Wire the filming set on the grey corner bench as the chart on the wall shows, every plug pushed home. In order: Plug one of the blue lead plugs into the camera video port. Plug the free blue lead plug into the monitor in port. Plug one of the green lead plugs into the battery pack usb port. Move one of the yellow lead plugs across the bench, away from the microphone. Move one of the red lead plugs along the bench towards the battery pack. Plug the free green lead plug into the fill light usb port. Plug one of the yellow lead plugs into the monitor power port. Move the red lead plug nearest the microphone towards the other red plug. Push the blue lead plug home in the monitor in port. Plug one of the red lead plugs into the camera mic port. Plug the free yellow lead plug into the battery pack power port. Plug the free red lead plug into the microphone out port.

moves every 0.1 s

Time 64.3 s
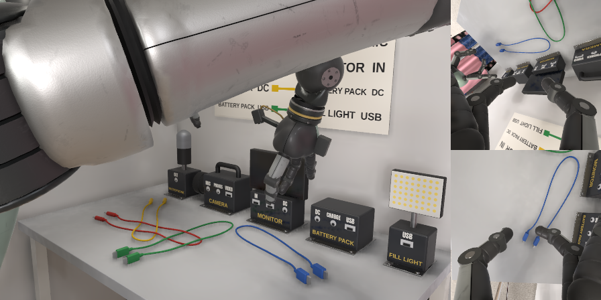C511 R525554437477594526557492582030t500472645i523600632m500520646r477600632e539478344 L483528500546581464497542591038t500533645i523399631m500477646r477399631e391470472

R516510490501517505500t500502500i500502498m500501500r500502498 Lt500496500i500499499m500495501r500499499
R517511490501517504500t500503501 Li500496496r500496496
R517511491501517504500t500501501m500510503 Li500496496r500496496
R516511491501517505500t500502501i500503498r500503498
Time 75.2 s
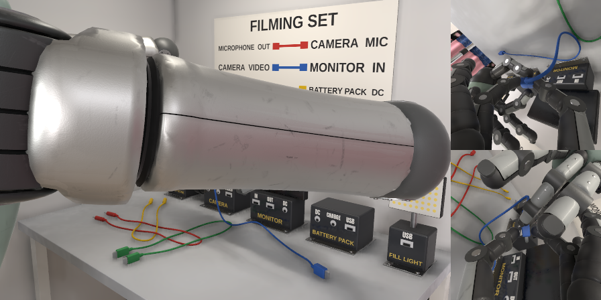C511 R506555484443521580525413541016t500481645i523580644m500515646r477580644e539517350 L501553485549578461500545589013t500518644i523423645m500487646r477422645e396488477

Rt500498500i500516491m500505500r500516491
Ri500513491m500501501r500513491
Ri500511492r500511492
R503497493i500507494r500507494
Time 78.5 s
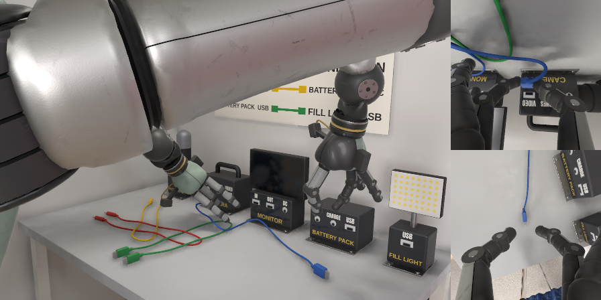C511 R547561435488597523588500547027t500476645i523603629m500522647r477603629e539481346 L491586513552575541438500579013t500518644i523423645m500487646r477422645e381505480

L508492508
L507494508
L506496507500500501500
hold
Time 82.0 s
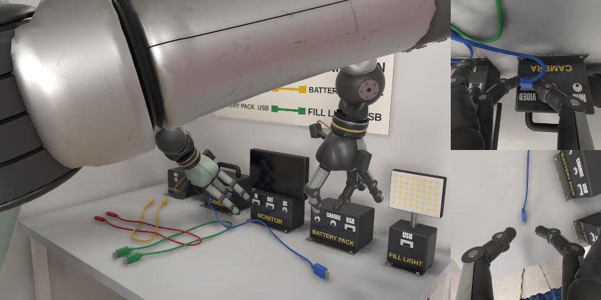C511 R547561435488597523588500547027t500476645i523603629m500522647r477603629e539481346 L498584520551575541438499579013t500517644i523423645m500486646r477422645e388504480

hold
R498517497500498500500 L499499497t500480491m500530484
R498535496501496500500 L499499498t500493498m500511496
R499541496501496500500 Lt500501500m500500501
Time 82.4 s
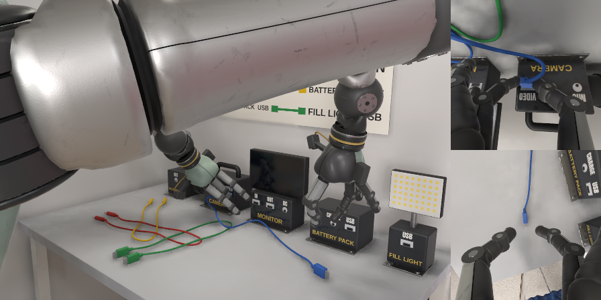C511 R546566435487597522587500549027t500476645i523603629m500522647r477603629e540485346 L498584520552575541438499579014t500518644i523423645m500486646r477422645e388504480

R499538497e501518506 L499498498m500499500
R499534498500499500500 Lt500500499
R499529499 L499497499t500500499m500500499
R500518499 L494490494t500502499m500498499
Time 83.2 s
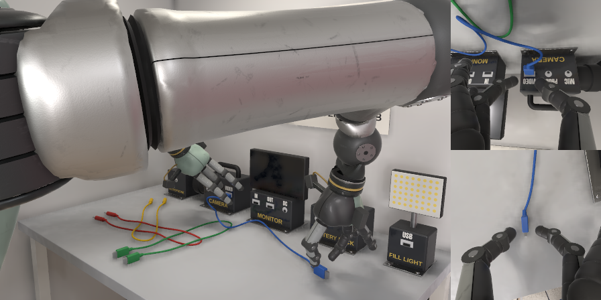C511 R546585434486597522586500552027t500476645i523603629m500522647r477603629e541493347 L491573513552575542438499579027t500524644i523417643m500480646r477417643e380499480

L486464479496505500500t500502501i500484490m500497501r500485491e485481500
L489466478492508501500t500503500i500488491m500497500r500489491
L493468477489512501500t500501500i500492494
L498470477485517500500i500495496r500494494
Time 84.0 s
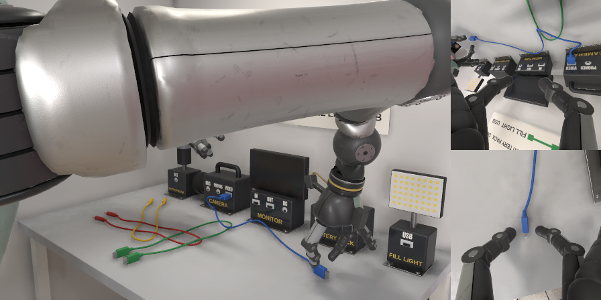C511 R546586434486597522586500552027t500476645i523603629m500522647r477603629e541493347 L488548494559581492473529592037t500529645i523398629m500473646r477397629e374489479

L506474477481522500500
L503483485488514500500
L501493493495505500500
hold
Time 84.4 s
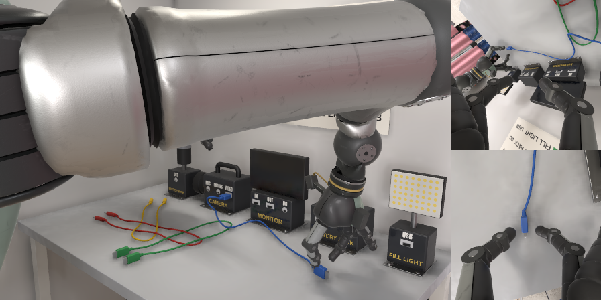C511 R546586434486597522586500552027t500476645i523603629m500522647r477603629e541493347 L490539486553575460495549587038t500529645i523398629m500473646r477398629e382485479

hold
hold
hold
hold
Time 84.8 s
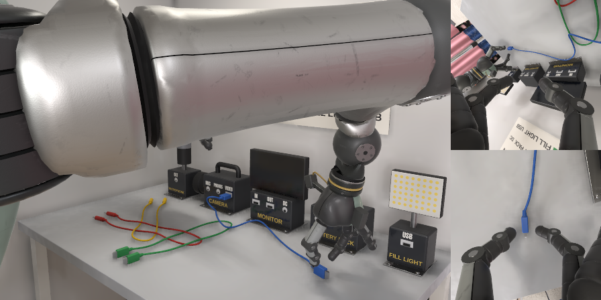C511 R546586434487597522586500552027t500476645i523603629m500522647r477603629e541493347 L490539486553575460495549587038t500529645i523398629m500473646r477398629e382486478

R500499498 L501500498
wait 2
L499499499
hold
R499504499t500503500m500497500
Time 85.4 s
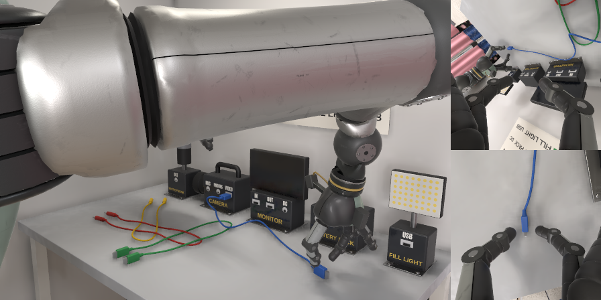C511 R546585434486597522586500552027t500476645i523603629m500522647r477603629e541493347 L490539486553575460495549587038t500529645i523398629m500473646r477398629e383486479

R499513498500501500500t500504499i500499501m500492498r500499501
R499517498500502499500t500501500i500501500m500498500r500501500
R499515498t500502500i500499500m500496499r500499500
R499509499t500509498i500497502m500488496r500497502
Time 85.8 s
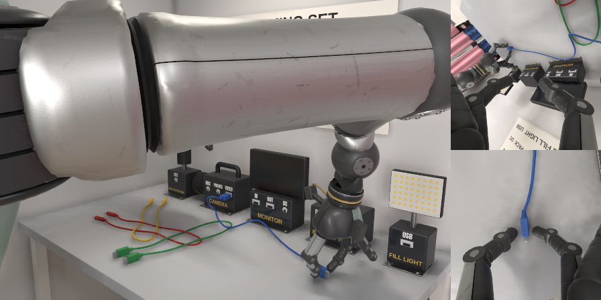C511 R546592434488597522587500550021t500479644i523603629m500517646r477603629e541497347 L490539486553575460495549587038t500529645i523398629m500473646r477398629e383486478

R499503499t500502500i500499500m500498500r500499500
Rt500503501i500503497m500498501r500503497
Rt500502501m500500502
Rm500498501
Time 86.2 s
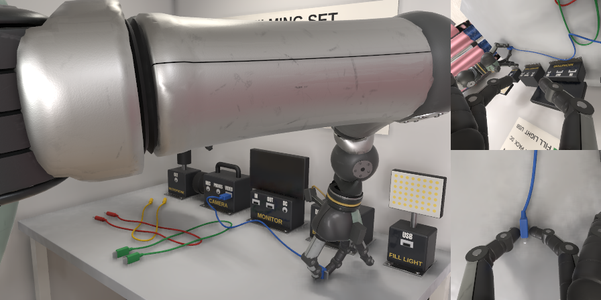C511 R546592434488597522587499550012t500483644i523598633m500513646r477598633e541497347 L490539486553575460495549587038t500529645i523398629m500473646r477398629e383486479

Rt500503501m500496501
Rt500504500m500496500
Rm500498500
Rt500505498i500504497m500490496r500504497
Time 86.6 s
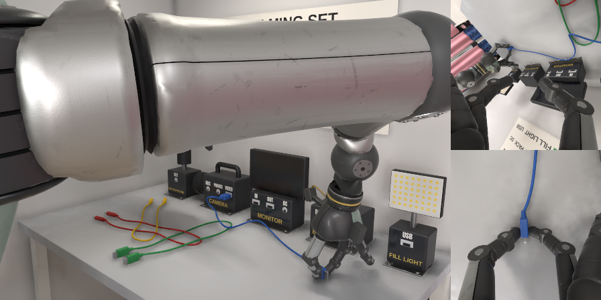C511 R546592434487597522587500550008t500484645i523599633m500510647r477599633e541497347 L490539486553575460495549587038t500529645i523398629m500473646r477398629e383486478

Rt500515493i500501499m500476487r500501499
Rt500524487i500497502m500464476r500497502
Rt500525487i500494505m500464475r500494505
Ri500494505r500494505
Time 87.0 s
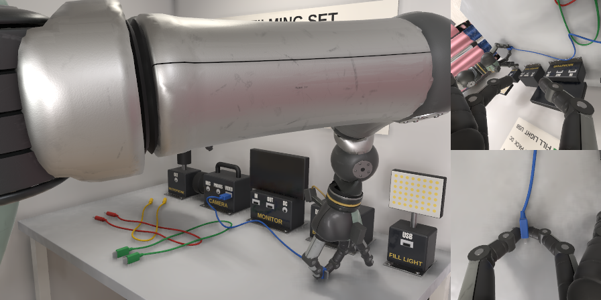C511 R546592434487597522587500550004t500486643i523596635m500508646r477596635e541497347 L490539486553575460495549587038t500529645i523398629m500473646r477398629e383486478

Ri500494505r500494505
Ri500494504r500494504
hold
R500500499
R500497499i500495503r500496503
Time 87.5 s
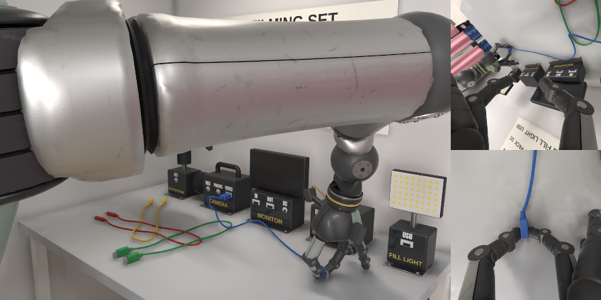C511 R546592434488597522587500550004t500486643i523589639m500508646r477589639e541497347 L490539486553575460495549587038t500529645i523398629m500473646r477398629e383486478

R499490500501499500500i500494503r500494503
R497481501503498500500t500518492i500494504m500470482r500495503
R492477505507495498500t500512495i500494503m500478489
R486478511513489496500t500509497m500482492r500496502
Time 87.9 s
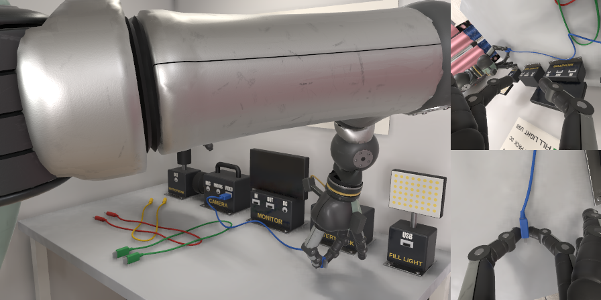C511 R545586435488596527585496553005t500486644i523583643m500508646r477584642e542495344 L490539486553575460495549587038t500529645i523398629m500473646r477398629e383486479

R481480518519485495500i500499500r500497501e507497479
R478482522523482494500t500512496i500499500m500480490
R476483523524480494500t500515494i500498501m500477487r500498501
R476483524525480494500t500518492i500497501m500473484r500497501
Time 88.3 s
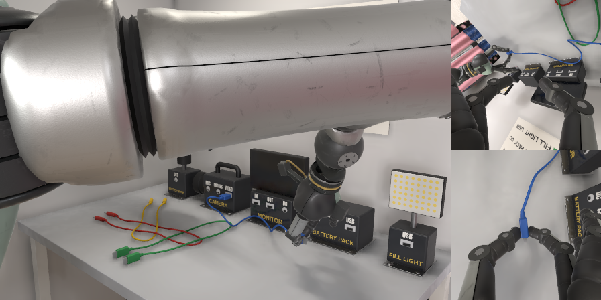C511 R536578445485584552567470568005t500486644i523580644m500508646r477581644e545495335 L490539486553575460495549587038t500529645i523398629m500473646r477398629e383486478

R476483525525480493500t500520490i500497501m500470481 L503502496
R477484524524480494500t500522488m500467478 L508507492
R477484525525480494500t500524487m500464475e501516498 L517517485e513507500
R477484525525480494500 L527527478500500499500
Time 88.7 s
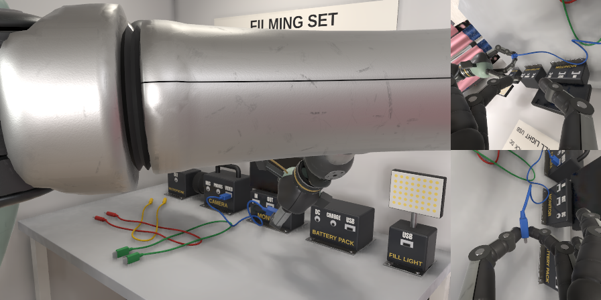C511 R525570457474563573541439568004t500486644i523577645m500508646r477578645e547502331 L494543483553575460495549587038t500529645i523398629m500473646r477398629e385487478

R477485525525480494500 L532532474
R477484525525480494500 L530532476
R483488518519485495500 L520523484
R490493509510493497500 L508511492
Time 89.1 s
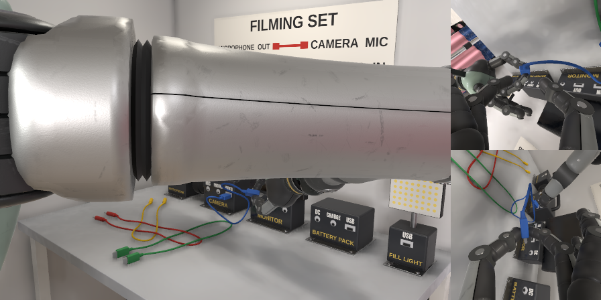C511 R517564467458542581520417553004t500486644i523577645m500508646r477578645e545509335 L506555474553575460496550587038t500529645i523398629m500473646r477398629e394495478

hold
Rt500518491i500499500m500470481r500498501
Rt500512494i500497501m500478488r500496501
Rt500510496i500498501m500482491r500498501
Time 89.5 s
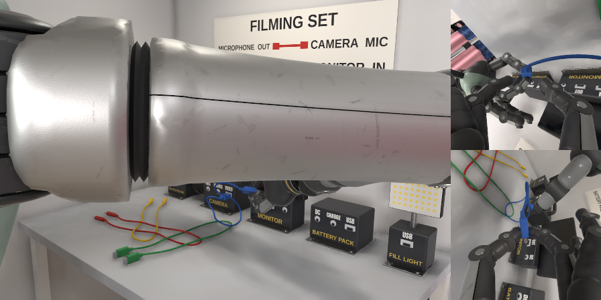C511 R516563468457538581517415549004t500486644i523576645m500508646r477576646e545510335 L506556473554574460496550587038t500529645i523398629m500473646r477398629e394495478

Ri500501500
Rr500502500 L499500500
hold
hold
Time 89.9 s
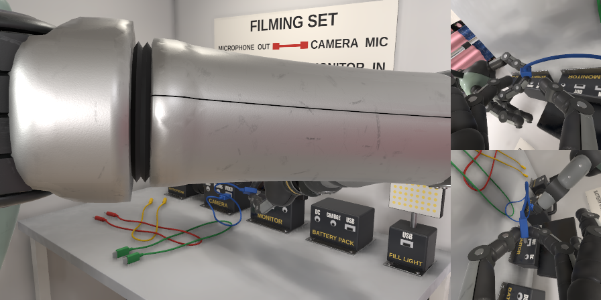C511 R516564468456538581517415549005t500485644i523577646m500508646r477577646e545510335 L507557473554574460496550587038t500529645i523398629m500473646r477398629e394495478

hold
L503507495498500498500
L506514491495499496500t500495499i500501501m500508498r500501502
L507515491t500499500i500500499m500501500r500499500
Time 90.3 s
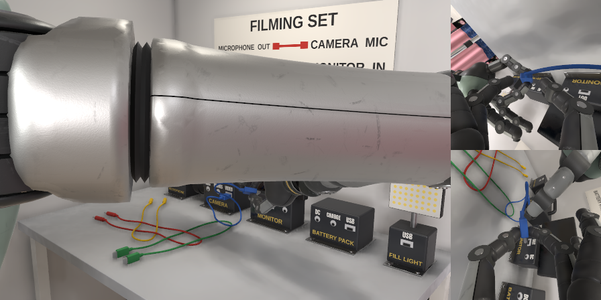C511 R516564468457539581517415549005t500485644i523577645m500508646r477577646e545510335 L508561471556571457496553584033t500527644i523398630m500477645r477398629e394499478

L507509494t500499500m500501500
L504504496t500490497i500501501m500514496r500503503
Lt500500501i500497498m500500501r500501500
Lt500497500i500497497m500503500
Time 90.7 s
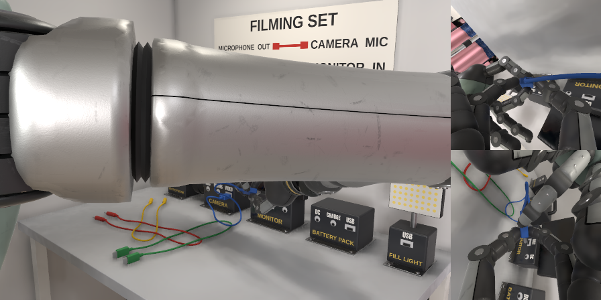C511 R516564468457538581517415549005t500485644i523577645m500508646r477577646e545510335 L510563470556571457497553584024t500523644i523400632m500482645r477400632e395501478

Lt500492498i500501500m500510497r500501501
Lt500482494i500503503m500525490r500503502
Lt500501501i500496497m500497502r500496496
Lt500498500m500503500r500496496
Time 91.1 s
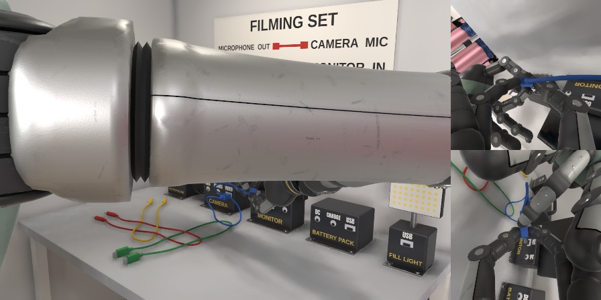C511 R516564468457539581517415549005t500485644i523577645m500508646r477577646e545510335 L510563470556571457497554584016t500519643i523402634m500486644r477403633e395501478

Lt500488496i500498498m500518492r500501500
Lt500478490i500503503m500533481r500506505
Lt500477489i500506505m500533480
Lt500476489i500507505m500534480r500506505
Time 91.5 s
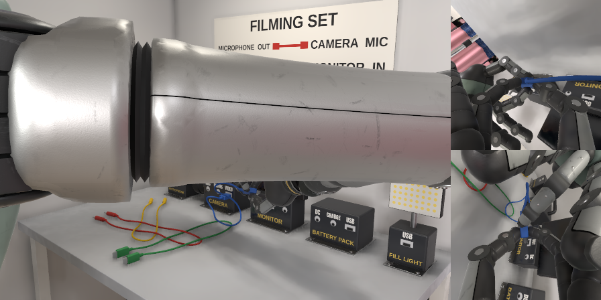C511 R516564468457538581517415549005t500485644i523577645m500508646r477577646e545510335 L510563470556571457497553584014t500518643i523404635m500487644r477404635e395501478

Li500506504r500507505
Li500505503r500507504
Li500506504r500507504
Li500507504r500507504
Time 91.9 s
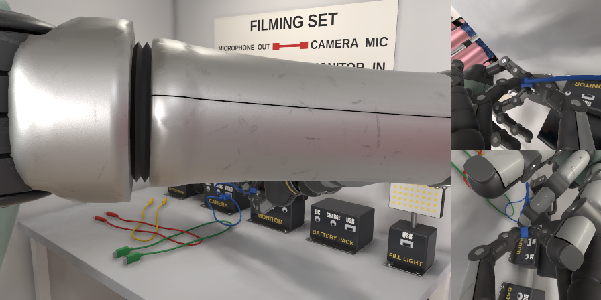C511 R516564468457538581517415549005t500485644i523577645m500508646r477577646e545510335 L510563470556571457496554584013t500518643i523411639m500487644r477412640e395501478

Lr500507504
Lr500507504
Li500504502r500506503
hold
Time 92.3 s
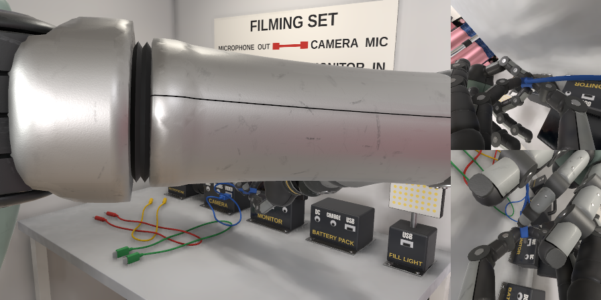C511 R516564468457538581517415549005t500485644i523577645m500508646r477577646e545510335 L510563470556571457496554584013t500518643i523417643m500487644r477420644e395501478

L499498498
Li500503501
hold
Rm500483491r500500499
hold
Rt500506498m500491496
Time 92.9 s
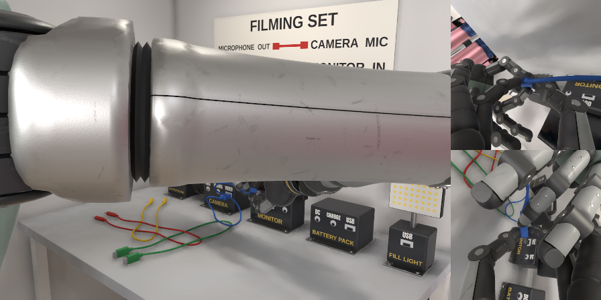C511 R516564468457538581517415549006t500485644i523577645m500509646r477577645e545510335 L510563470556571458496553584013t500518643i523421645m500487644r477422645e395501478

Rt500499500m500499500r500501500
Rm500501500
Rt500499500r500500501
Rt500499500
Rt500499500m500501500
Rt500495500i500502499m500505500r500501499
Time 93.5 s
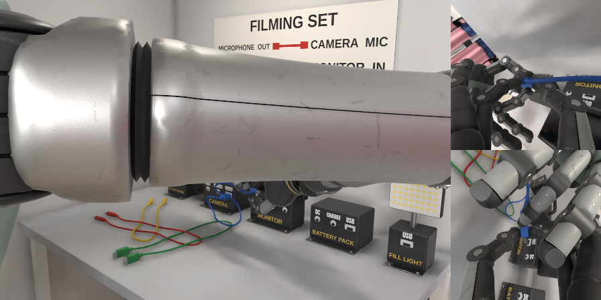C511 R516564468457539581517415549009t500483645i523577645m500510647r477578646e545510335 L510563470556571457497553584013t500518643i523421645m500487644r477422645e395501478

Rt500492500i500513493m500511500r500512493
Rt500494500i500517491m500509500r500514492
Rt500497500i500518489m500505500r500514492
Rt500501500i500513491r500513491
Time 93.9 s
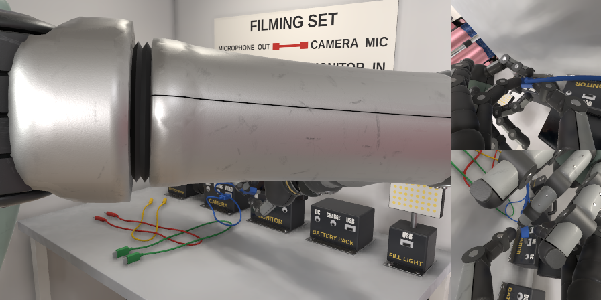C511 R516564468457539581517415549025t500477645i523593637m500520647r477590639e545510335 L510562470556571457497553584013t500518643i523421645m500487644r477422645e395501478

Ri500508493r500512491
Ri500506495
hold
R501498495i500504496r500502498
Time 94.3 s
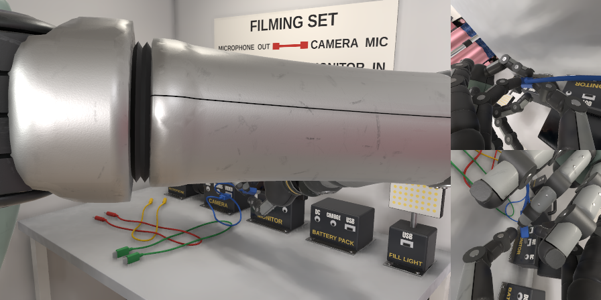C511 R516564468457539581517415549024t500478645i523600632m500520647r477601631e545510335 L510563470556571457497553584013t500518643i523421645m500487644r477422645e395501478

R505494488i500502498
R509490481500498499500i500502498e504492487
R513488475500496497500i500503497e504485482
R513488474499493492500
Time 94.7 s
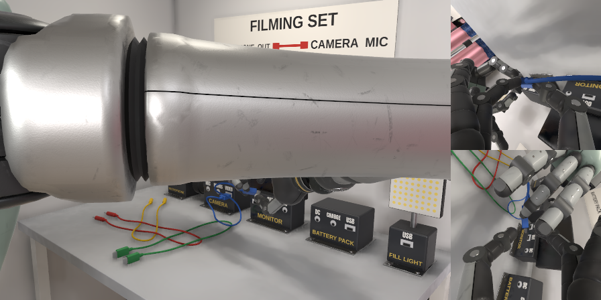C511 R519561461455539580514414550023t500479645i523600631m500520647r477602629e547506329 L510563470556571457497554584013t500518643i523421645m500487644r477422645e395501478

R512490475499487485500
R509492477498483480500
R509492478497481478500
R509491478497480478500 L497502503502497500500
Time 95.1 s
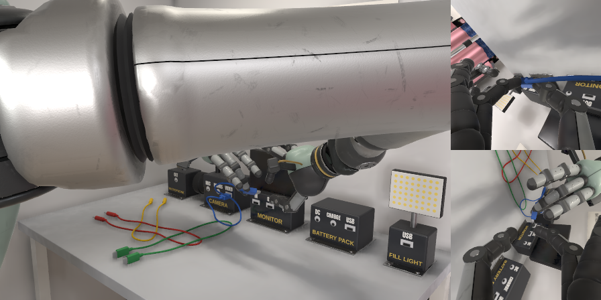C511 R524557452451551571485415551023t500479645i523600631m500520647r477602629e547494326 L510563470556571457497553584013t500518643i523421645m500487644r477422645e395501478

R509492478497480477500 L495507508507491500500
R507492478497480477500 L492512513513485501500
R507491478497480477500 L490516518518481501500
R507492478497481477500 L490518520520479501500
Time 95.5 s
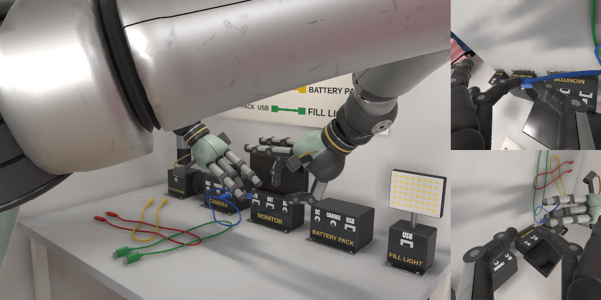C511 R528554441454572552439432541023t500479645i523600631m500520647r477602629e544478328 L508568476561577483478538590013t500518643i523421645m500487644r477422645e388502479

R508493478497481477500e489474509 L491519521520478502500e498501500
R508493478497480477500e491481507 L492520521520478502500e507501499
R508493478497480477500e492483506 L494519520519479501500e514504498
R508493478497480477500e492483505 L497519520516483501500
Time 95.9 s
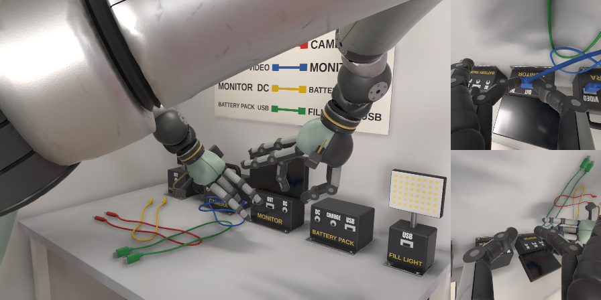C511 R532552432466586539414455524023t500479645i523600631m500520647r477602629e540469329 L505576485559578520452514587013t500518643i523421645m500487644r477422645e389503479

R507493477497480477500e491482503 L502518519512487501500
R506493477497480477500e492485500 L507517518508492501500
R506493477497481477500e492485499 L511515517504496500500
R505494483497486482500 L510511513
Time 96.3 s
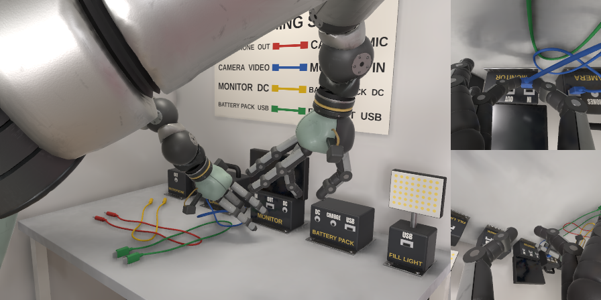C511 R536549421490596527401492493023t500479645i523600631m500520647r477602629e537461327 L507585495553574541438500579013t500518643i523421645m500487644r477422645e397507478

R502496491498493491500 L505506506
hold
R499500500500500500500
hold
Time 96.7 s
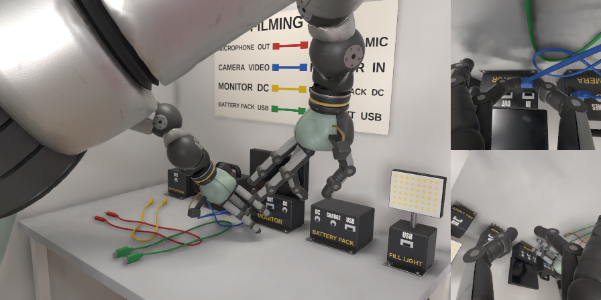C511 R537548419496597525401499487023t500479645i523600631m500520647r477602629e536459326 L509587497552574541438500578013t500518643i523421645m500487644r477422645e398508477

L501496501
L505492504500499501500
L507491506
L508493506
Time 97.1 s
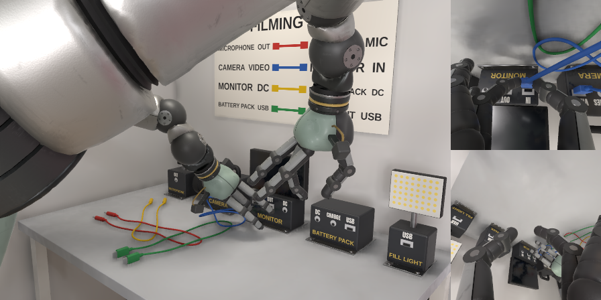C511 R537548419496597525401499487023t500479645i523600631m500520647r477602629e536459326 L510585498551575542437500578013t500518643i523421645m500487644r477422645e400507477

R499499499 L506496506t500478490i500501500m500535479r500501500
L505497505
L504498505
L504499504
